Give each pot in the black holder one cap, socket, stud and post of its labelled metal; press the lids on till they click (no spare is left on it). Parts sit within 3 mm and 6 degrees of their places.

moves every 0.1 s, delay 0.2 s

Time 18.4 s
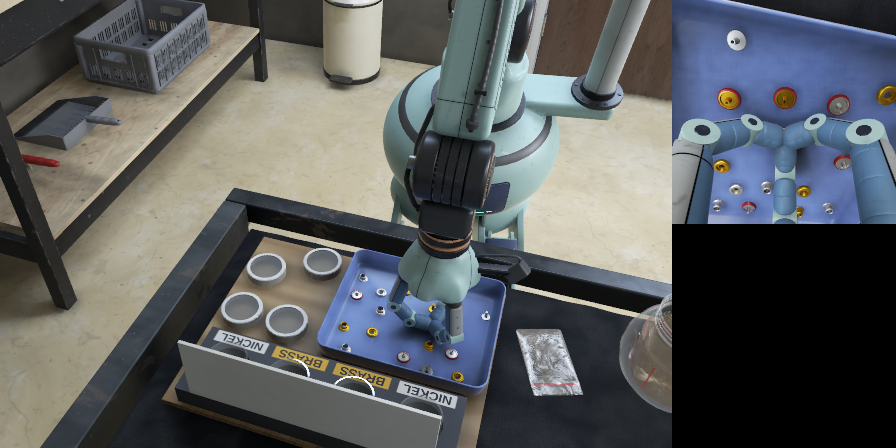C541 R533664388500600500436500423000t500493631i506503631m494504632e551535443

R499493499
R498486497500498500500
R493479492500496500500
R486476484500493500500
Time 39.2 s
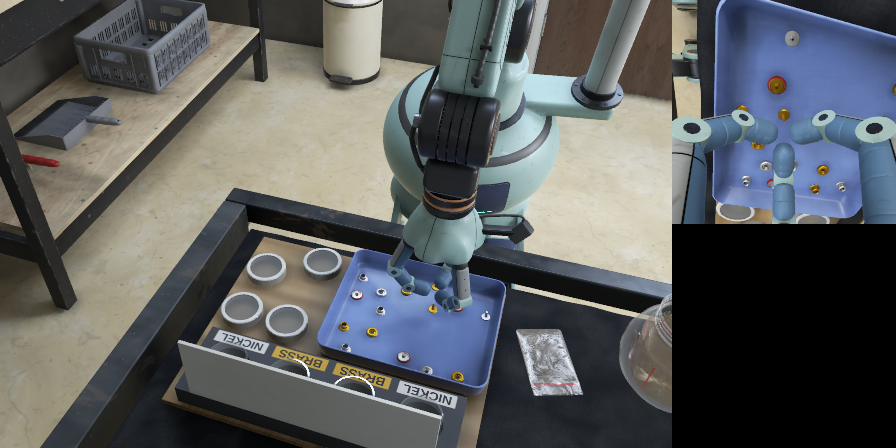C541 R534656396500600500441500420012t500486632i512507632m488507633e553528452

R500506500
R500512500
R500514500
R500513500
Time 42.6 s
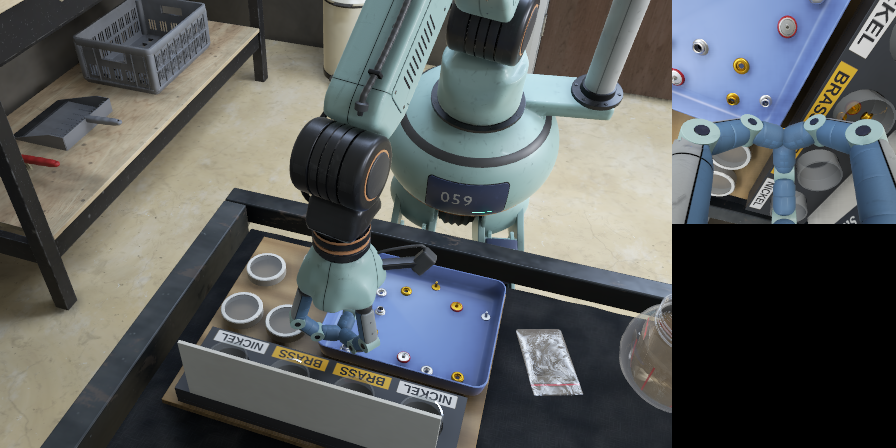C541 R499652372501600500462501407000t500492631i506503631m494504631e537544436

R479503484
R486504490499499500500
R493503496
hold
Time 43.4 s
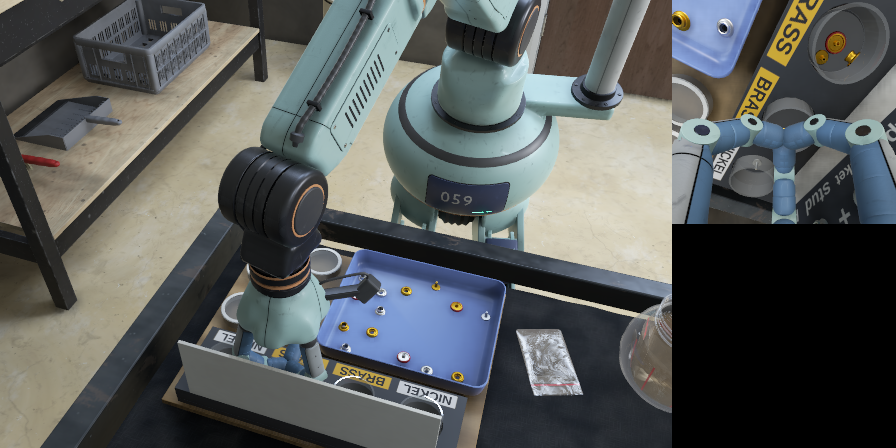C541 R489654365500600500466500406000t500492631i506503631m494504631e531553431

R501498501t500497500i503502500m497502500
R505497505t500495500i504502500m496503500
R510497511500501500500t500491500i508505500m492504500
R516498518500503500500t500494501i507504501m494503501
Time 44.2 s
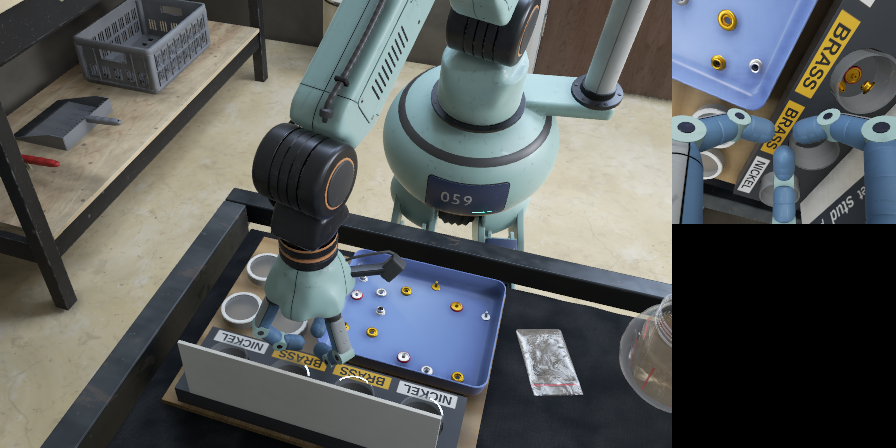C541 R499652376500600499458499409018t500483632i515509632m486508632e537542439

R533502537501512500500
R527505530501509499500
R522508524500507499500
R514510515500504500500
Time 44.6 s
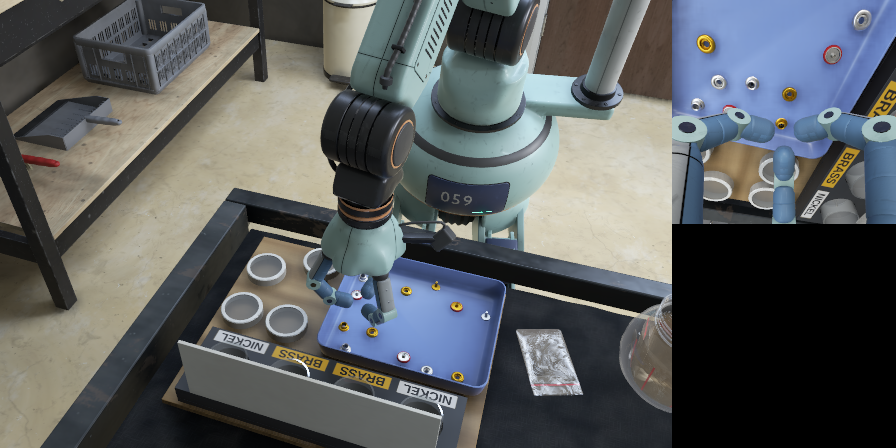C541 R513653391500600500444500417018t500483632i515509632m485508632e545532448

R507510508501502500500
R503507503
hold
hold
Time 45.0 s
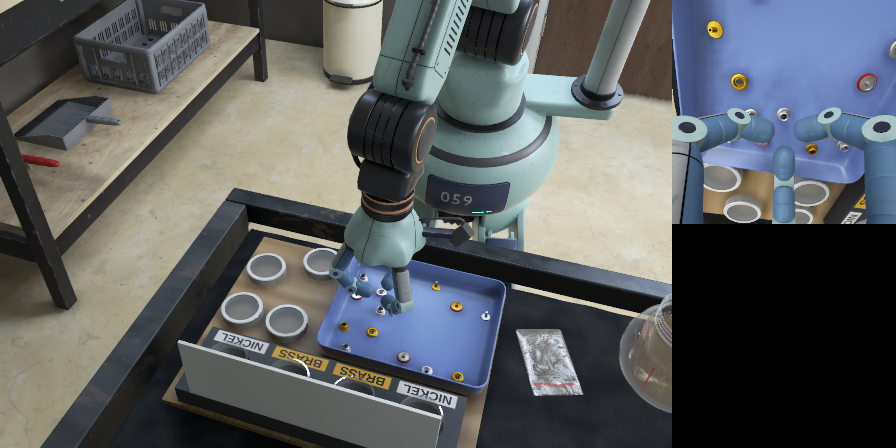C541 R517657395500600500440500420018t500483632i515509632m485508632e547531449

hold
R499506500
R499512500
R500514500
R500513500
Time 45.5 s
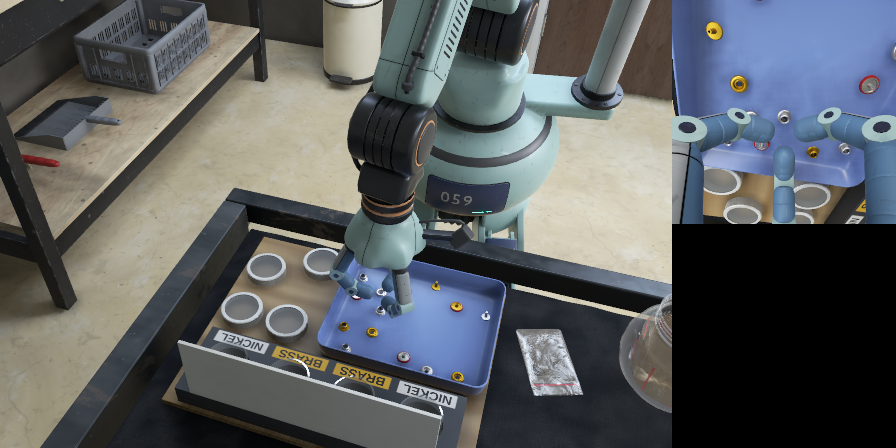C541 R517659396500600500440500420018t500483632i515509632m485508632e546533447

R500510500
R500508500
hold
R500501500
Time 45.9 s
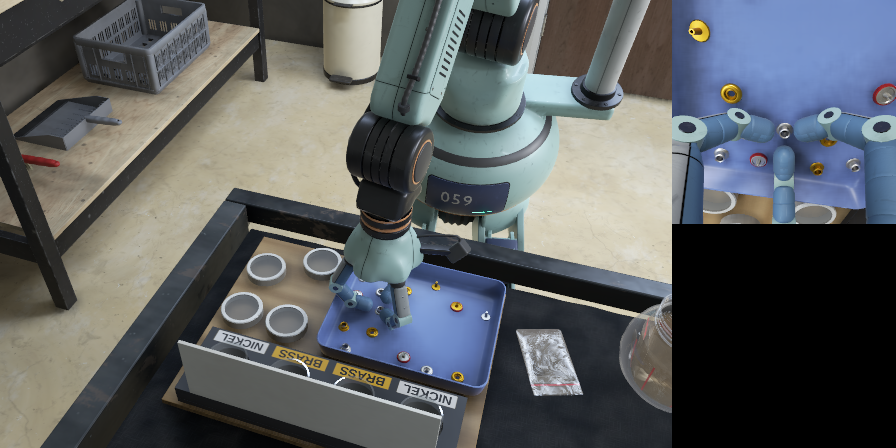C541 R517664396500600500440500420018t500483632i515509632m485508632e544535445

hold
Rt500499501
Rt500504500i496498500m504498500
hold
Rt500504500i496498500
Rt500504500i496498500m504498500
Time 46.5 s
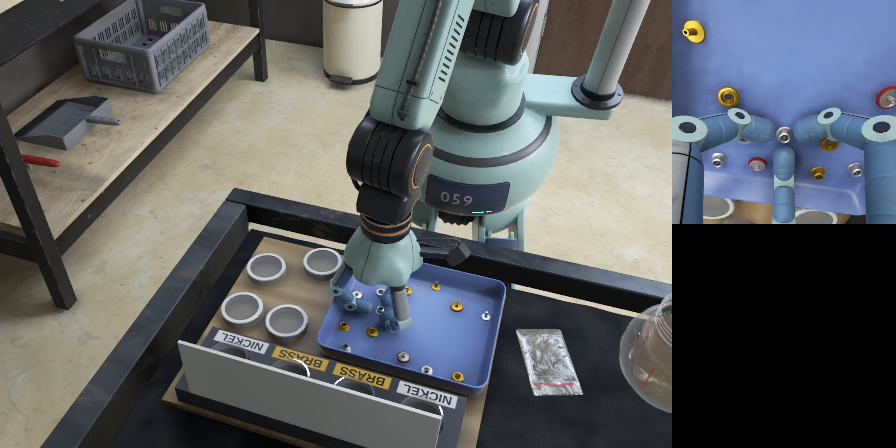C541 R517664395500600500440500420014t500485632i514508632m487508632e544535445

Rt500504501i496498501m504498501
Rt500501501i499499501m504498501
Rt500500499i498499498m502499498
Rt500502497i496498496m504497496
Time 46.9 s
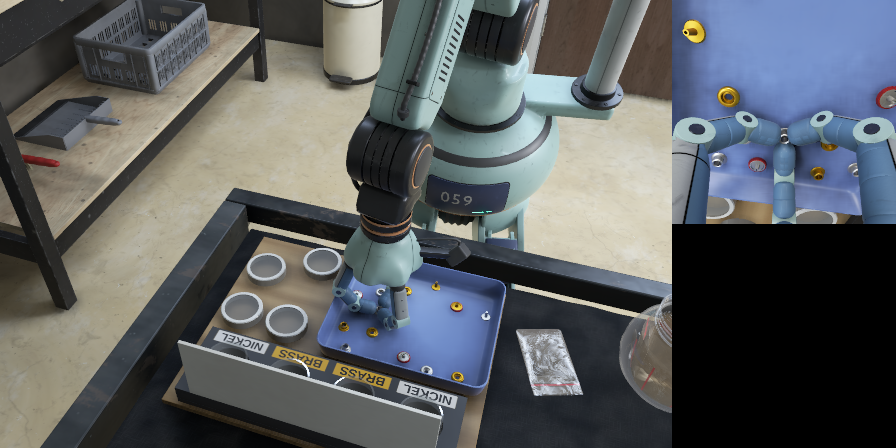C541 R517664395500600500440500420007t500489633i510506633m490506633e545535445

Rm503498496
hold
hold
R500494499
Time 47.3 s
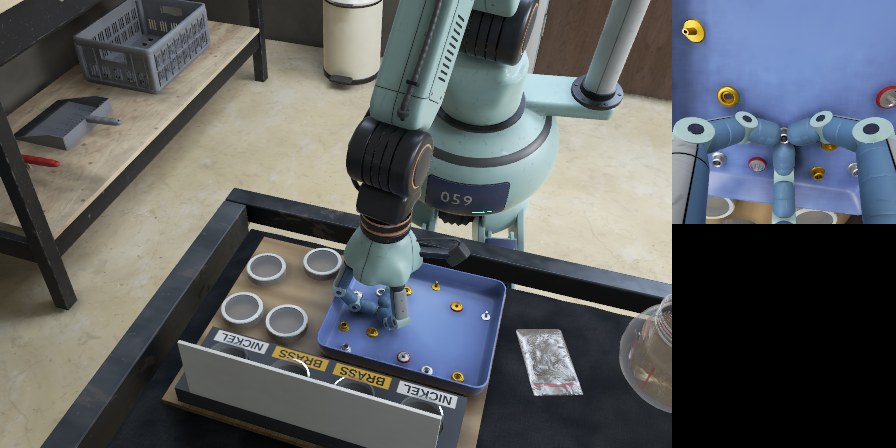C541 R517665395500600500440500420007t500488632i510506632m490506632e544535445

R501487498500499500500
R502481492499497500500
R503477485500496500500
R505479471500494500500
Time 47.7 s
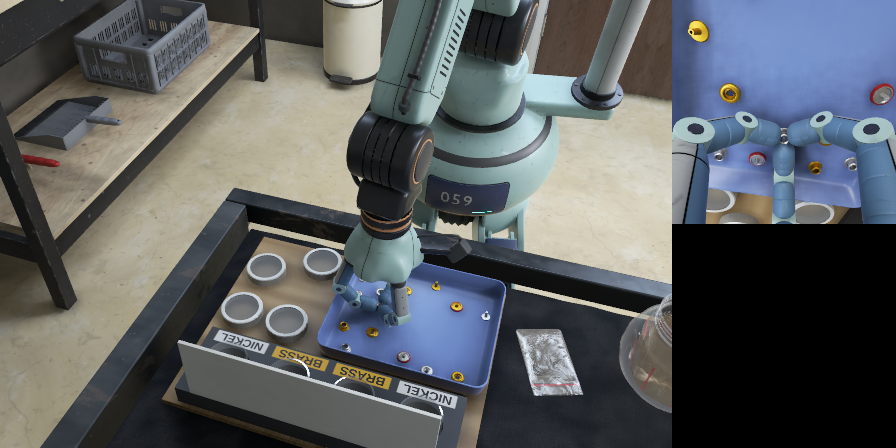C541 R517661395500600500441500419007t500488632i510506632m490506632e546533447

R508485459500492500500
R509493450500490500500
R510498446500489500500
R510500449500489500500
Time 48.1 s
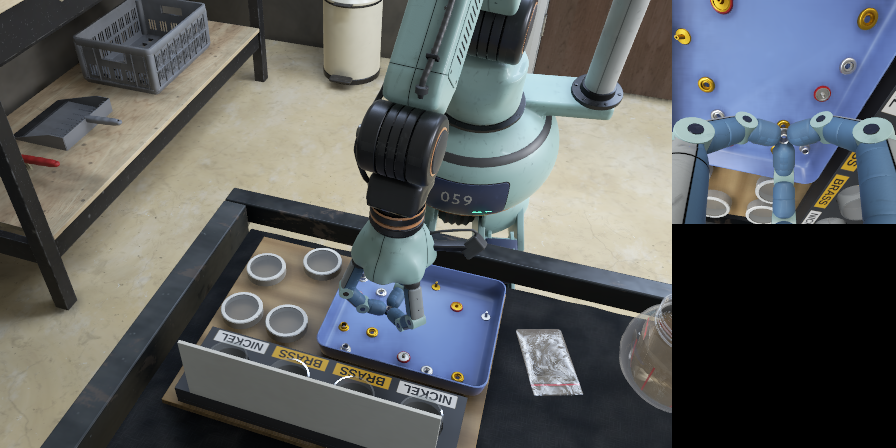C541 R519653381500600500450500413007t500488632i510506632m490506632e547537442

R508500455499491500500
R507501463499494500500
R506502471499495500500
R504503479
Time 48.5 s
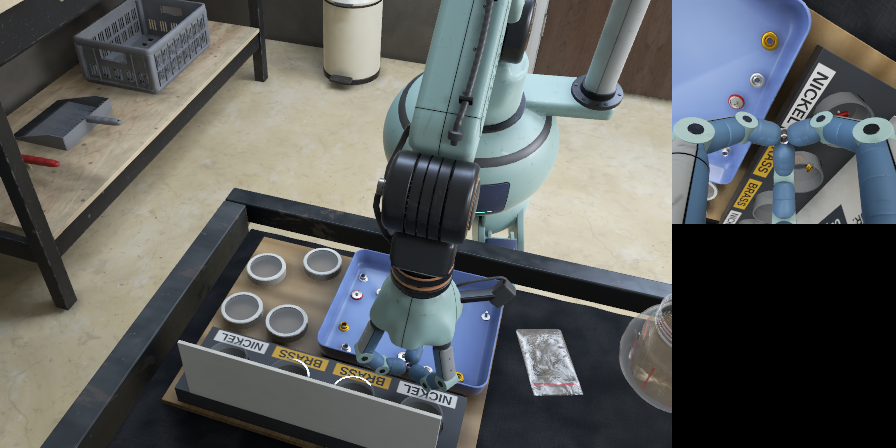C541 R523653359500600500463500407007t500488632i510506632m490506632e547547430

R502504487
R501503494
R501501498
hold
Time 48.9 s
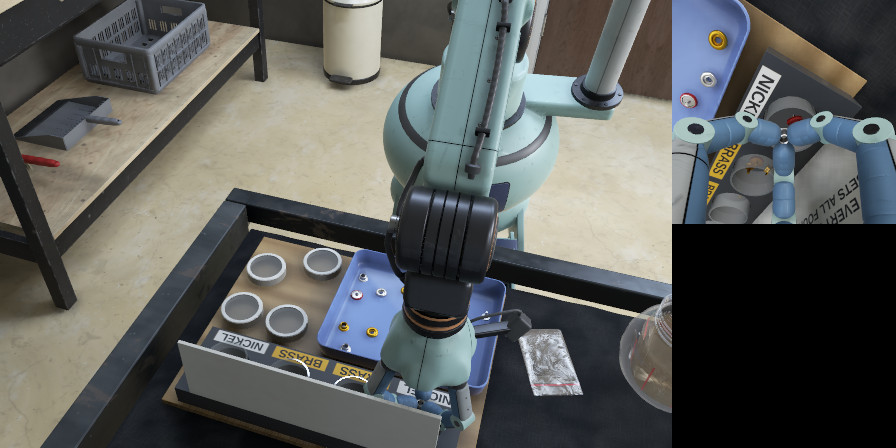C541 R525654351500600500466500406007t500488632i510506632m490506632e547552426

Ri497497498
Rt500502499i498498498m503499498
R500499500t500501500i499499500m501500500
Rt500499500i501501500m499501500
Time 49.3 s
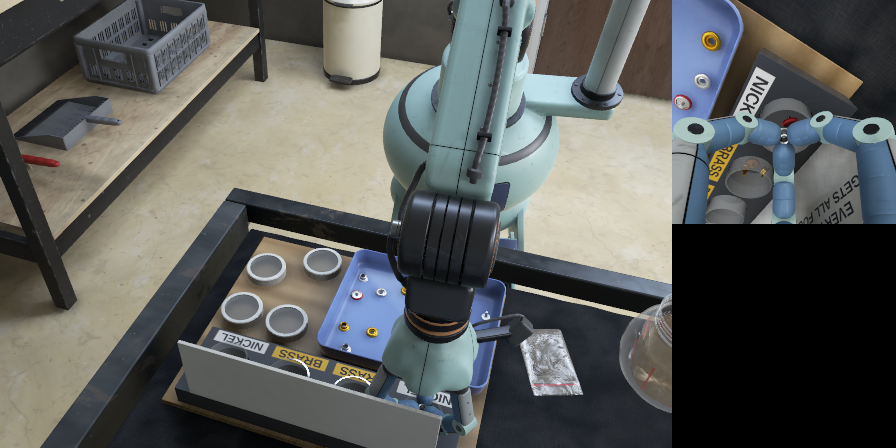C541 R525654351500600500466500406007t500488632i510506632m490506632e547552426

R500498500t500497500i503502500m497502500
R499498501t500494500i505503500m495502500
R498498506i505503500m495503500
R496498512t500496500
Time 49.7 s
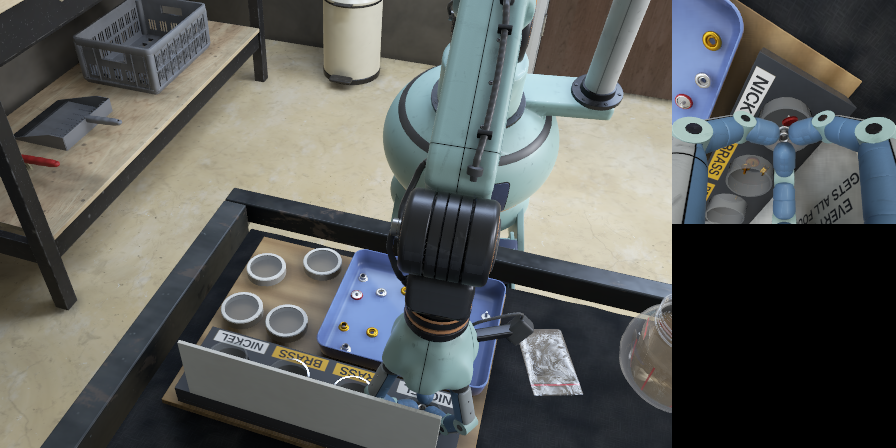C541 R525654351500600500466499406013t500485632i513507632m488507632e547551427

R493498520500499500500
R491499527
R488499535
R487499540
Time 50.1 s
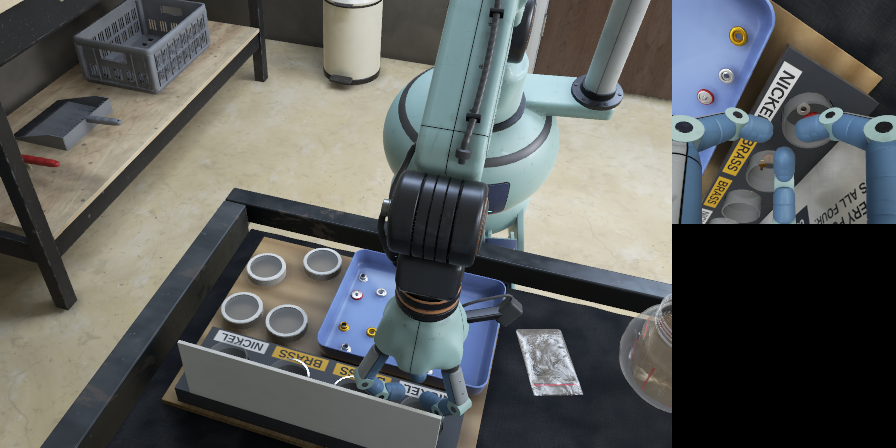C541 R522653360500600499467499406021t500481632i516509632m484509632e546546432

R486500543501499500500
R487502541
R489505535
R491507527
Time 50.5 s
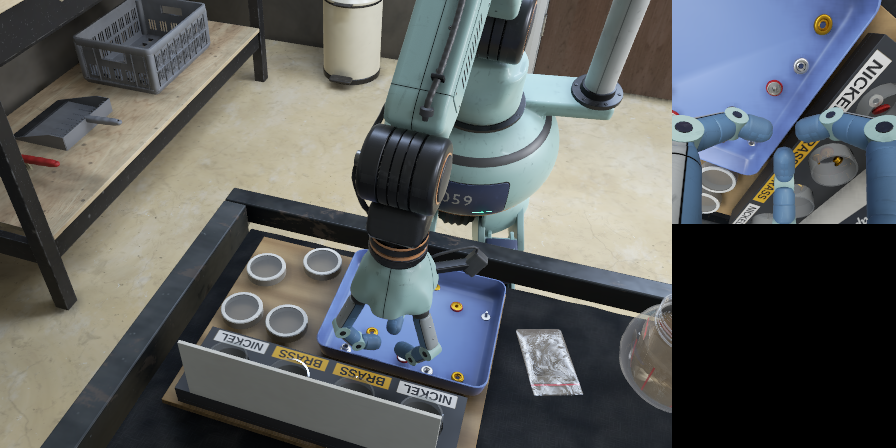C541 R516653377500600499468499405021t500481632i516509632m484509632e545537441

R494509517
R497510509
R498506504
hold
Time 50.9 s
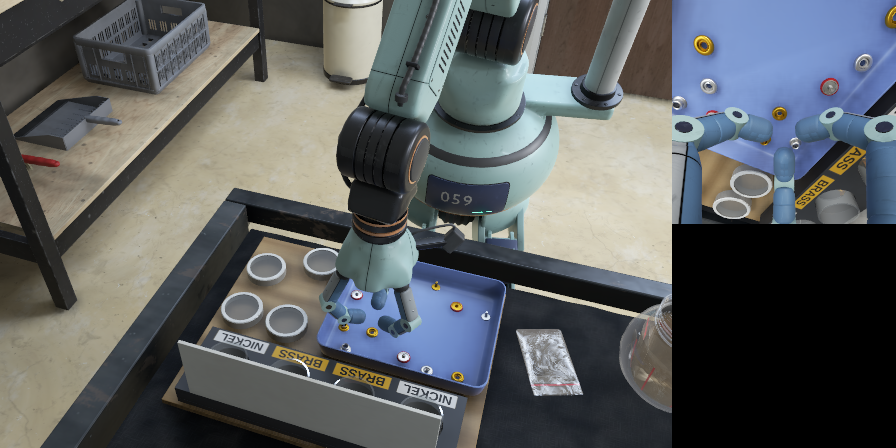C541 R514657386500600500468500405021t500481632i516509632m484509632e544535444

R500500500
hold
R500501500
R500506500
R500511500
R501514500
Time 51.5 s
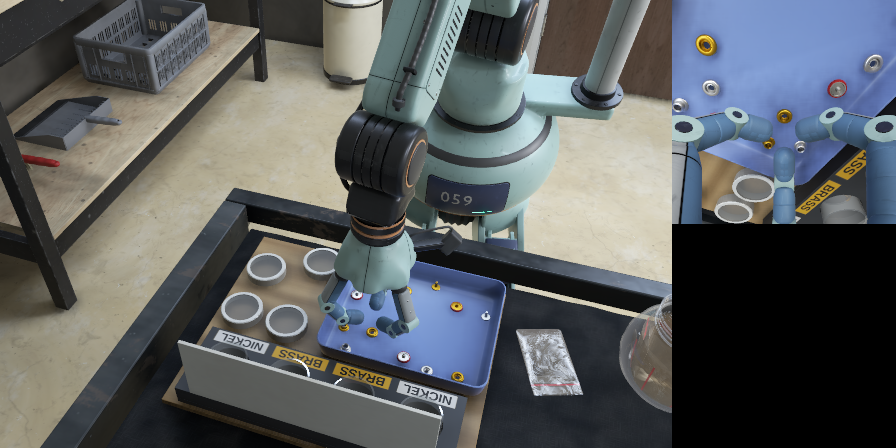C541 R513658386500600500468500405021t500481632i516509632m484509632e544536443

R501513500
R500511499
R500507499
R500504500
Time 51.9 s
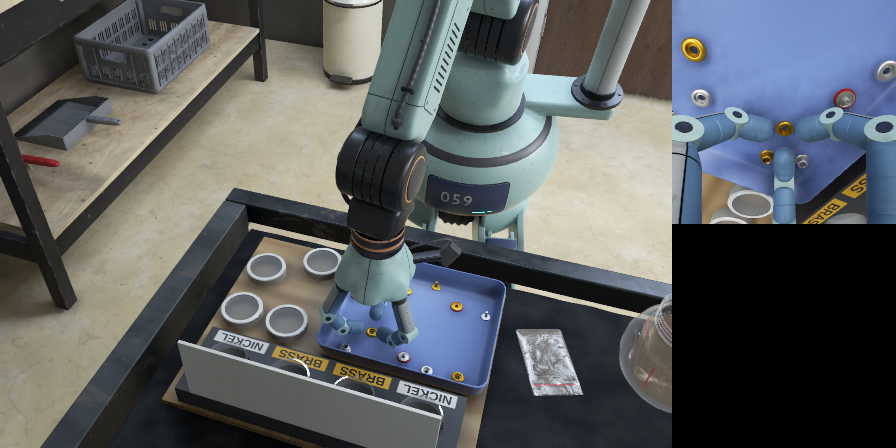C541 R514663386500600500468500405021t500481632i516509632m484509632e543539440

hold
Rt500500501i500500501m499500501
hold
Rt500505501i496498501m503498501
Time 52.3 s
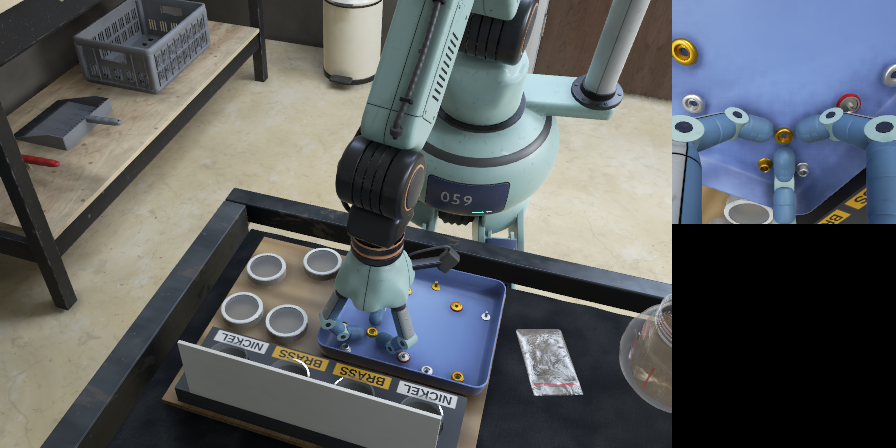C541 R514665386500600500468500405021t500482632i516510632m484509632e543539440

hold
Rt500505500i496497500m504497500
Rt500504500i496497500m504497500
Rt500504500i496497500m504497500
Rt500500499i498499498m502499498
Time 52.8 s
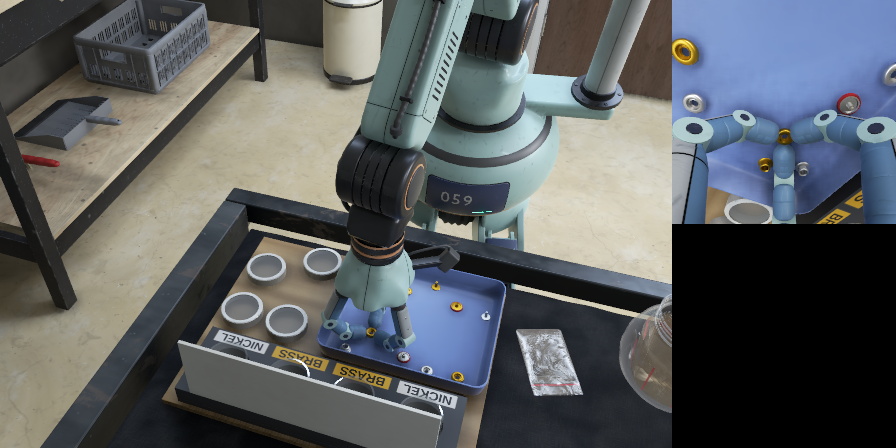C541 R514664386500600500468500405010t500488633i512507633m488507633e543539440

Rt500502497i496498496m504498496
hold
hold
Rt500502499i496498498m504498498
hold
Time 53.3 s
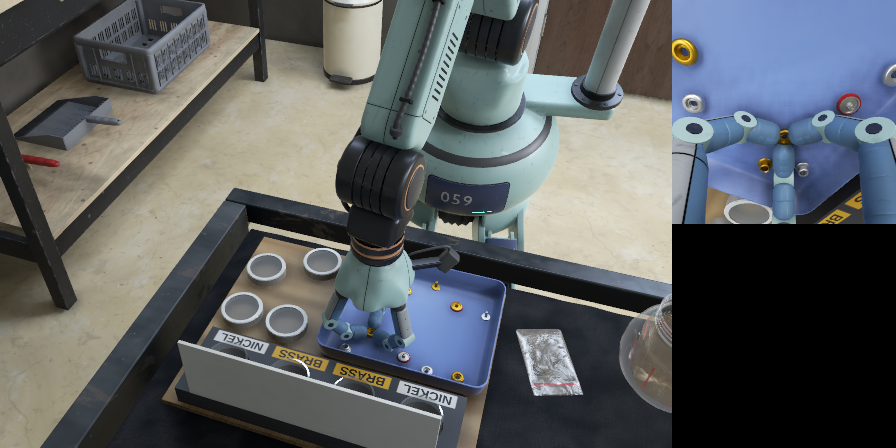C541 R514665386500600500468500405009t500488631i511507632m488506632e543539440

Rm505498498
Ri495497497m505497497
R500500500
R499494499
R498487498t500504498i494497496m506497496
R494481495
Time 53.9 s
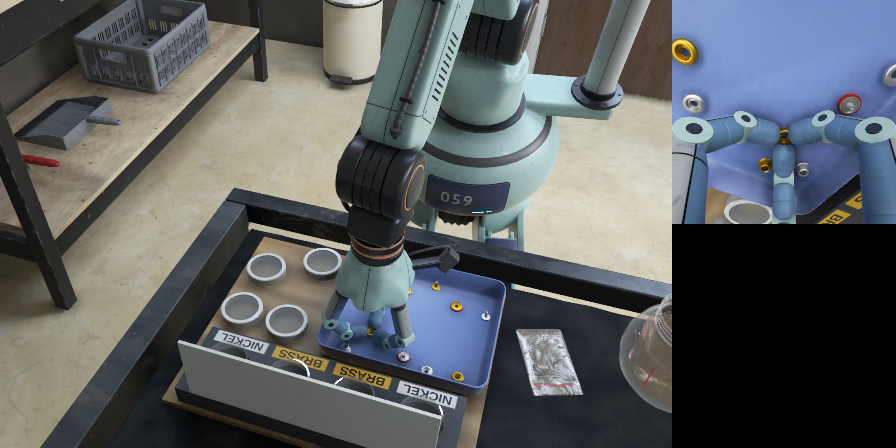C541 R514664386500600500468500405009t500487632i511506632m489506632e543539440

R488477490t500505497i492496495m507496495
R478480481
R470486473
R466493470500501500500
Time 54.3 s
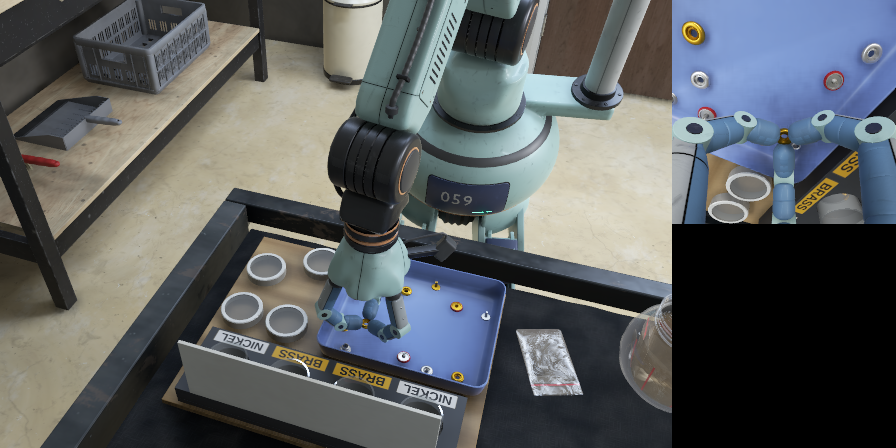C541 R509656383500600500468500405009t500488632i511506632m489506632e542538441

R467498471
R472501475
R477502480
R484503486
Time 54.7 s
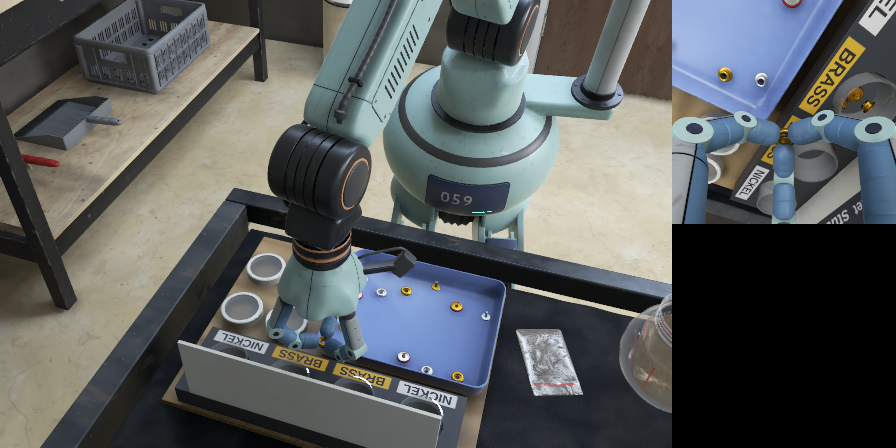C541 R495653370500600501467501406009t500488632i511506632m489506632e534548434

R490504491
R495503496
hold
hold
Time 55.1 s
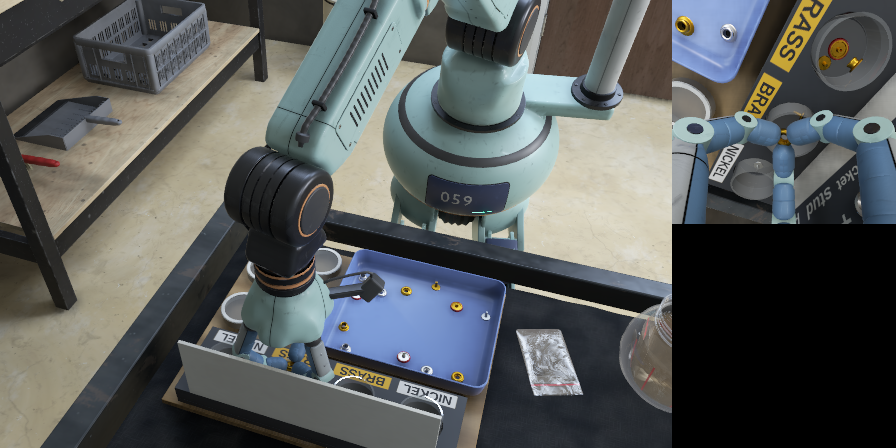C541 R489655365500600500467500406008t500488632i511505632m489506632e531553431

R500500500
Rt500504497i494498496m506496496
Rt500501499i498499499m502499499
R500499500t500499500i501501500m499501500
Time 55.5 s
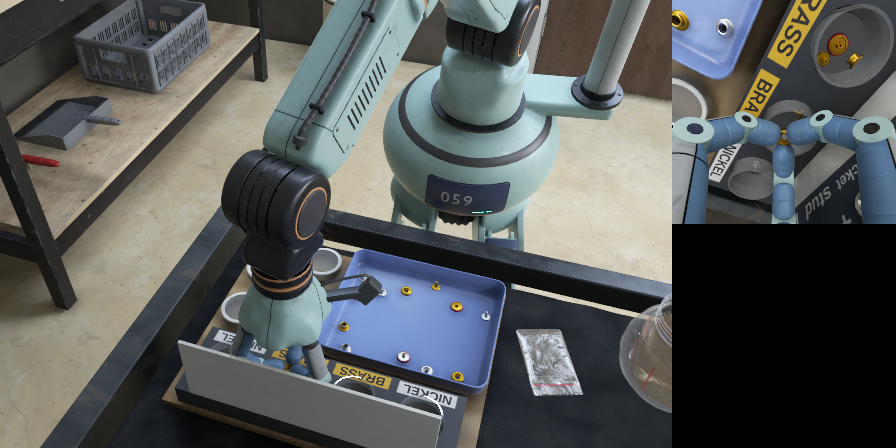C541 R489655365500600500467500406008t500488632i511505632m489506632e531553431

R500498500t500497500i502501500m498502500
R501498500
R507498504500501500500i502502500m499501500
R514497508500503500500i502502501m499500501
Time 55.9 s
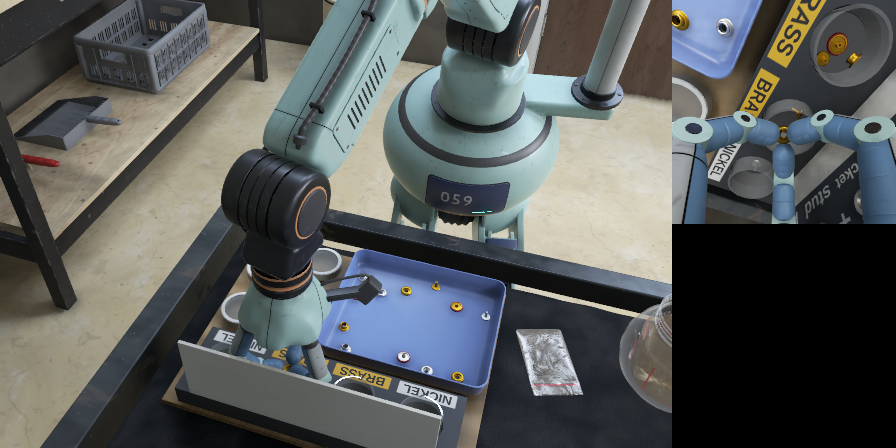C541 R489654365500600500467500406012t500486632i512506632m487507632e531553431

R523497514500507500500t500499501
R531498519500511499500
R540499524500518499500
R546500528500523500500
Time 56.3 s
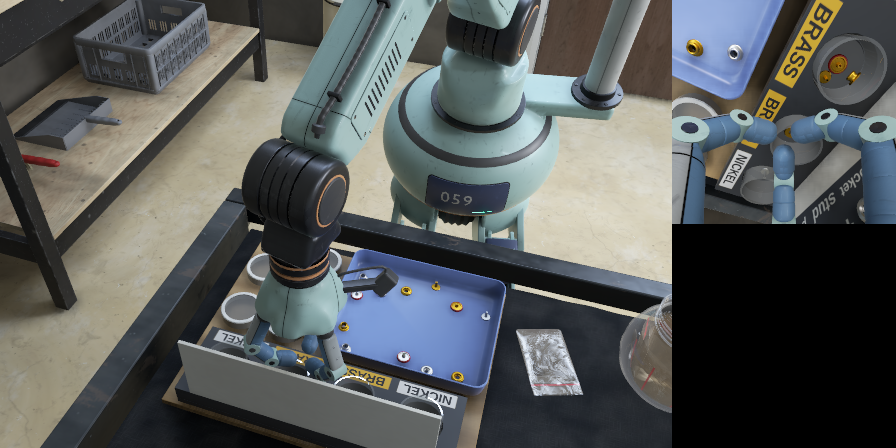C541 R496653369500600500460500408015t500484632i514507632m486508632e537545435

R552500532500527500500
R553500532501528499500
R551501531501527499500
R548501529500524499500
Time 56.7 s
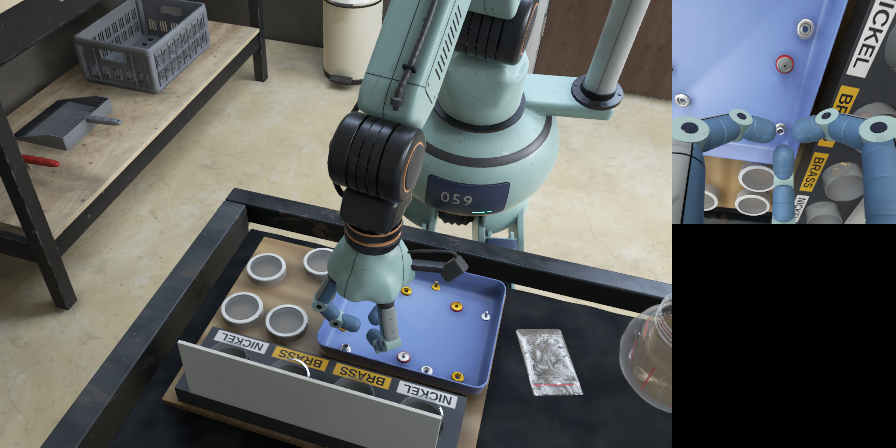C541 R517653382499600499430499428016t500484633i514508632m486508633e548534445

R540502525500519499500
R532503519501513499500
R522506513501508499500
R513508508500504499500
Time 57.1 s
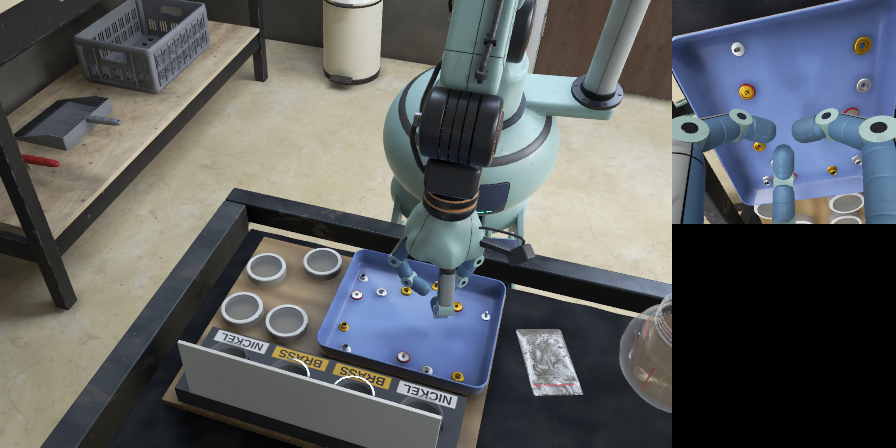C541 R537654394499600499411499455016t500484633i514508632m486508633e555527453

R506505504500502499500
hold
R500500500
hold
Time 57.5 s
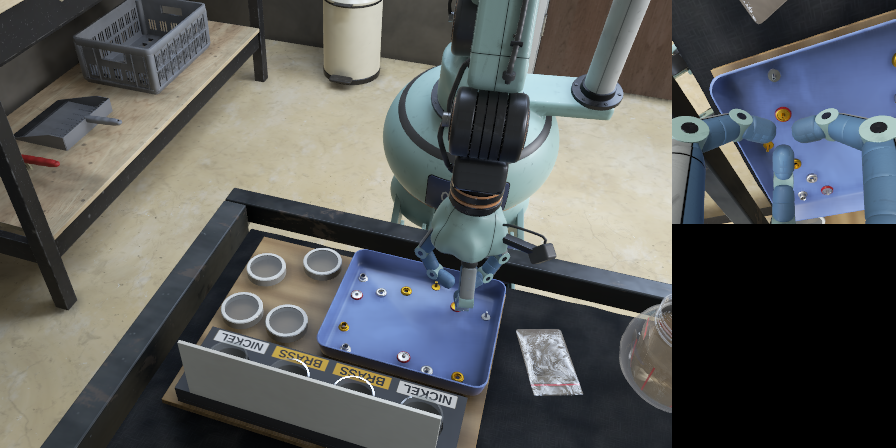C541 R542656397500600500408500460016t500484633i514508632m486508633e556527453

R500501499
R500506500
R500511500
R500514500
R500514500
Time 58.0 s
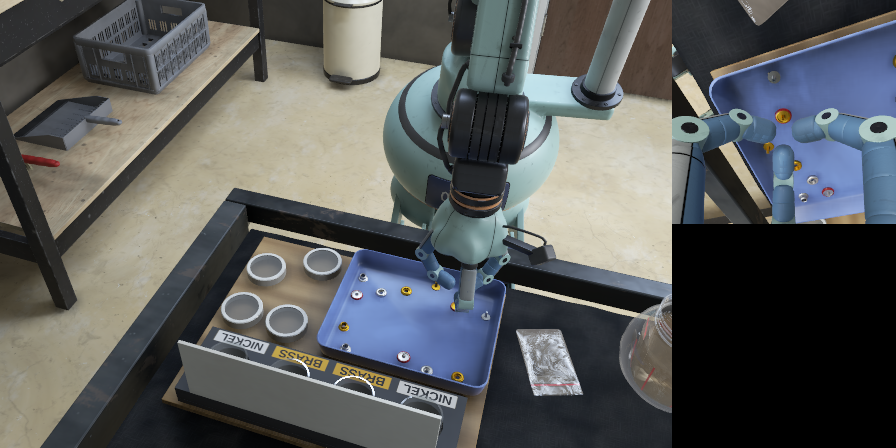C541 R542658397501600500408500460016t500484633i514508632m486508633e555528451

R500511500
R500507500
hold
hold
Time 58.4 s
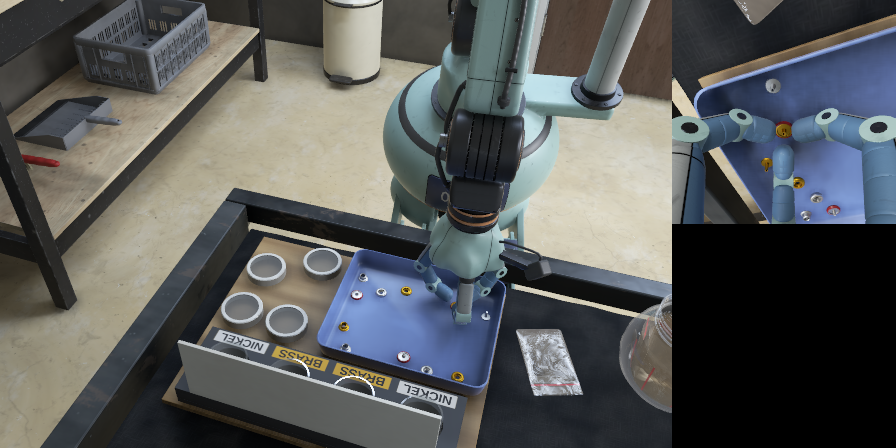C541 R542663397501600500408500460016t500484633i514508633m486508633e554530448

hold
Rt500505500i496498500m504498500
hold
Rt500505500i495498500m505498500
Rt500505500i495498500m505498500
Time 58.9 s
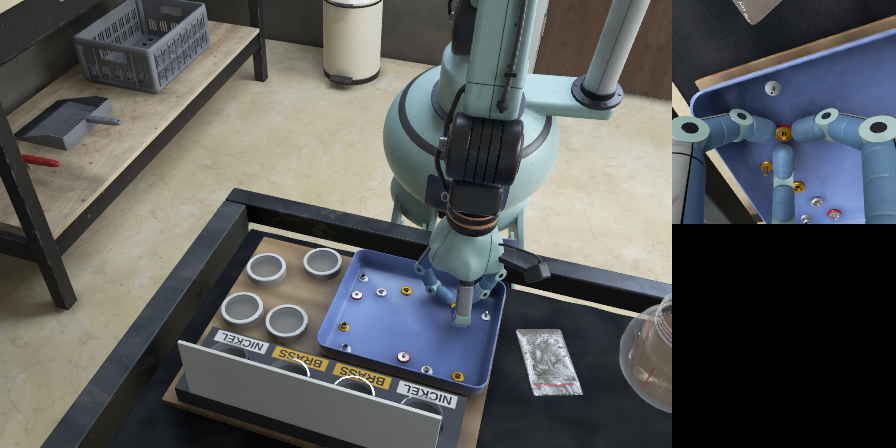C541 R542663397501600500408500460011t500487633i512507633m488507633e554530448

Rt500505500i496498500m504498500
Rt500505500i496497500m504497500
Rt500501499i499499499m501499499
R500501500t500503497i495497496m505497496
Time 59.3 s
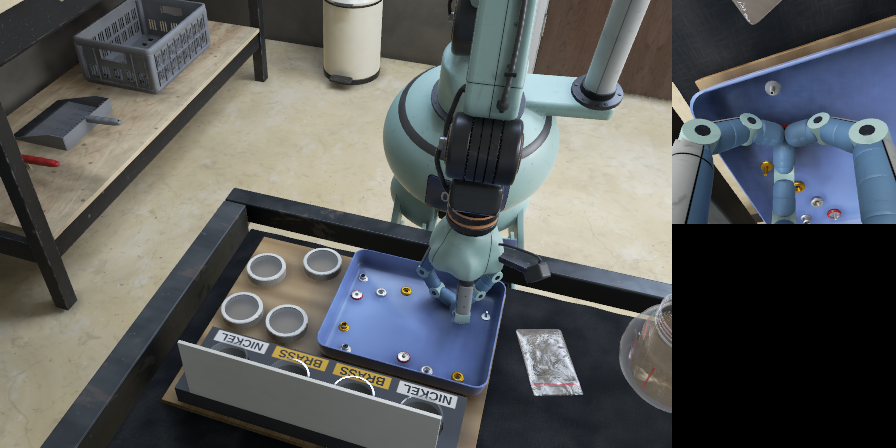C541 R542663397501600500408500460000t500493633i507504633m493504633e554530448

hold
Rt500504497
Ri495497497
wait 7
Rt500502499i497498498m503498498
Rt500500501i499500500m501500500
Rt500498500i502501500m498501500
Rt500495500i504502500m496502500
Rt500493500i506503500m494503500
Rt500494500
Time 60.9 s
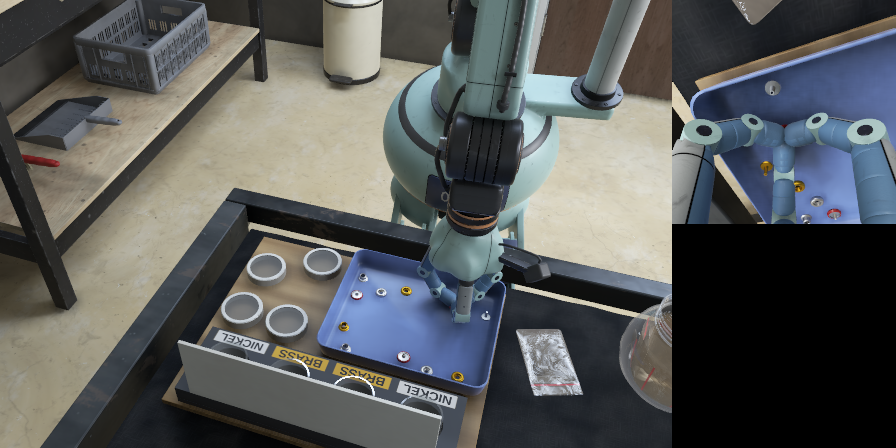C541 R542663397501600500408500460003t500491633i509505633m491505633e554530448

Rt500495500i502502500m498501500
Rt500499500
R500498500
R500493500t500501500
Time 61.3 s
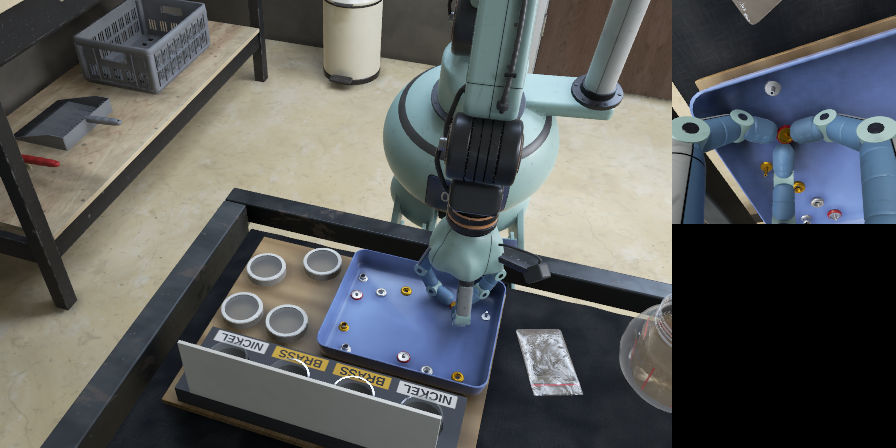C541 R542663397501600500408500460013t500484633i513507633m487507633e554530448

R500488500t500501500
R500486500
R500487500
R500489500
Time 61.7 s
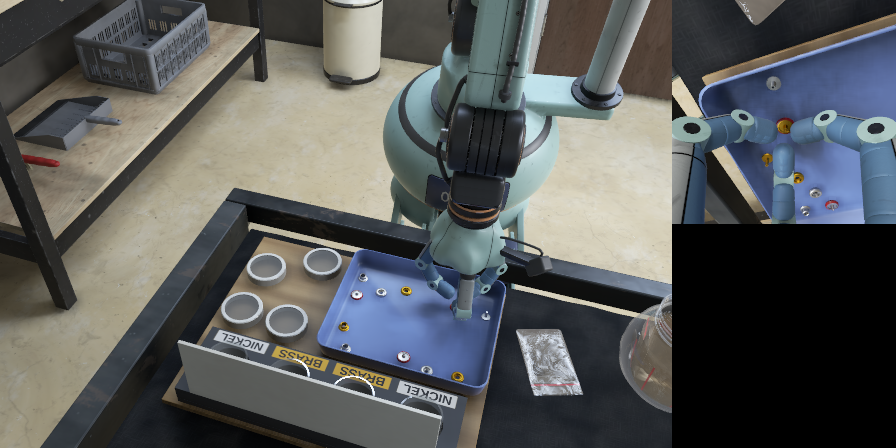C541 R542659397501600500408500460012t500486633i512508633m487507633e555528451

R500493500
hold
hold
hold
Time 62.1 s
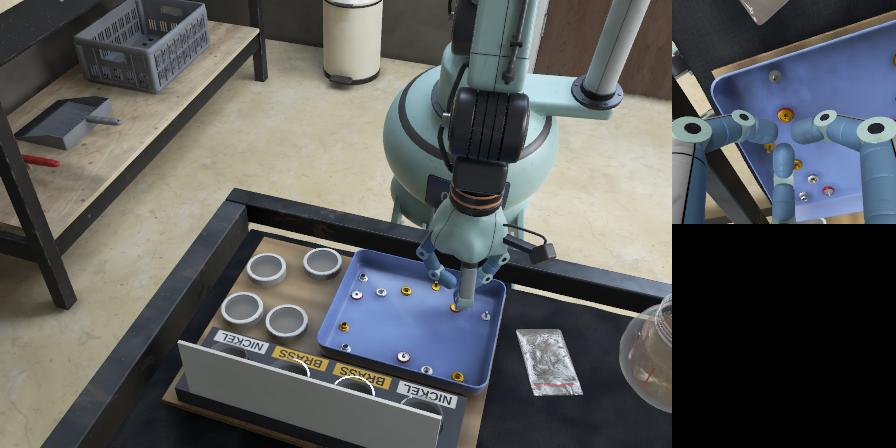C541 R542656397500600500408500460012t500486633i512508633m487507633e556527453

R499506500
R499512500
R499514499
R500513499
R500511500500500501500
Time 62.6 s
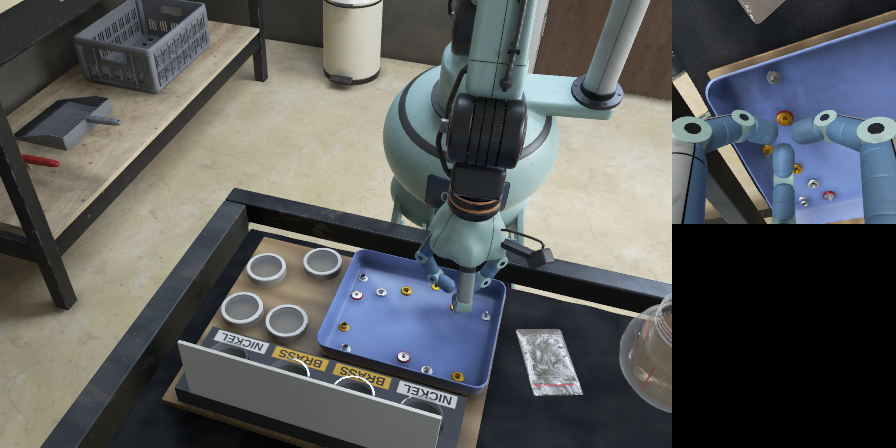C541 R542659397501600500408500460012t500486633i512508633m487507633e555529450

R500508501
R500504500500500500500
hold
hold
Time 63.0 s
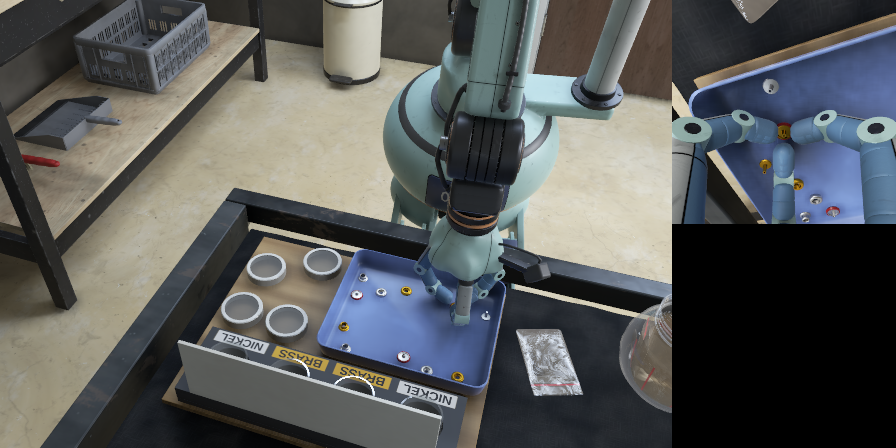C541 R542663397500600500408500460012t500486633i512508633m487507633e554531448

hold
Rt500505500i496497500m505498500
hold
Rt500505500i496497500m505497500
Rt500504496i493496494m507496494
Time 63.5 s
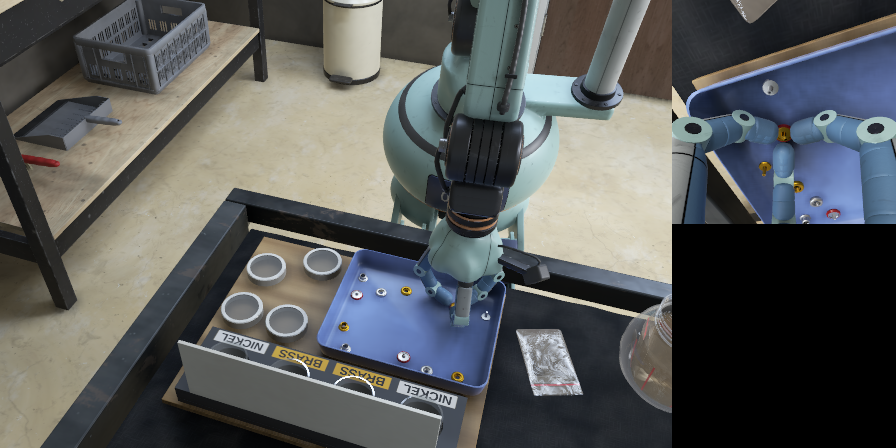C541 R542663397500600500408500460010t500488633i512507633m489507633e554531448

Rt500509492i486492488m513492488
Rt500513488i481490482m518489482
Ri482490483
Ri482490484m517490484
Rt500512491i484491486m516491486
